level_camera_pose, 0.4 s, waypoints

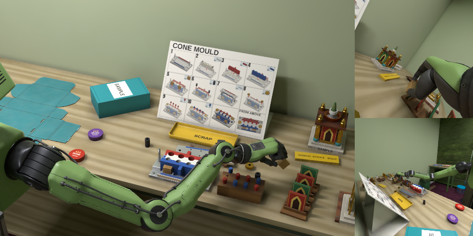R 340 1092 1326, 65 75 17, 72 -67 18, 14, tips 15 26 124, 15 66 125, 6 45 63, -10 43 56. Base. Camera 1180, 0 57 82, 100 -1 0
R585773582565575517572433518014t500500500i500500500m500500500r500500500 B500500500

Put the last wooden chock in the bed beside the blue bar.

R584768574571562533549423540000t502517495i503482495r500500501
